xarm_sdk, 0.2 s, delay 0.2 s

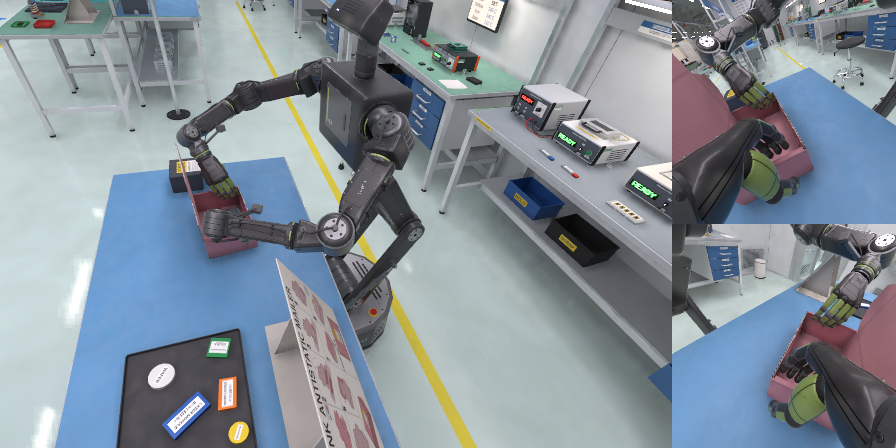R 426 -144 73, -40 -3 -92, -7 100 0, 43, tips 15 19 124, 20 77 125, 4 76 125, -12 75 122, -27 77 109. L 448 103 81, -31 -9 -95, 6 99 -11, 43, tips 15 -18 124, 21 -75 125, 4 -76 125, -12 -75 121, -28 -79 109. Base. Camera 582 906 855, -36 -64 -67, -90 43 8
right.set_servo_cartesian([426.3, -143.7, 73.2, -179.8, -23.5, -175.8])
right.set_gripper_position(379)
right.move_thumb(14.9, 18.6, 123.9)
right.move_index(20.4, 76.9, 125.1)
right.move_middle(3.7, 75.8, 125.1)
right.move_ring(-12.1, 74.6, 121.6)
right.move_little(-27.2, 77.0, 109.3)
left.set_servo_cartesian([448.3, 103.1, 81.1, -173.1, -17.7, 174.6])
left.set_gripper_position(379)
left.move_thumb(15.0, -17.8, 123.9)
left.move_index(21.1, -75.3, 125.1)
left.move_middle(4.2, -75.8, 125.2)
left.move_ring(-12.4, -75.2, 121.5)
left.move_little(-27.6, -78.8, 109.1)
base.move(0.0, 0.0, 0.0)

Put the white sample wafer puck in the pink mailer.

right.set_servo_cartesian([424.8, -144.4, 106.7, -179.8, -11.4, -179.4])
right.set_gripper_position(360)
right.move_thumb(14.6, 18.9, 123.9)
right.move_index(21.4, 74.4, 125.1)
right.move_middle(3.7, 74.2, 124.8)
right.move_ring(-12.1, 74.7, 121.6)
left.set_servo_cartesian([443.0, 109.1, 131.7, -178.7, -2.8, 179.0])
left.set_gripper_position(349)
left.move_thumb(15.4, -19.3, 124.9)
left.move_index(21.3, -73.5, 125.6)
left.move_middle(4.2, -73.7, 125.7)
left.move_ring(-12.4, -74.9, 121.5)
left.move_little(-27.1, -77.3, 109.1)
base.move(-0.1, 0.0, 0.0)
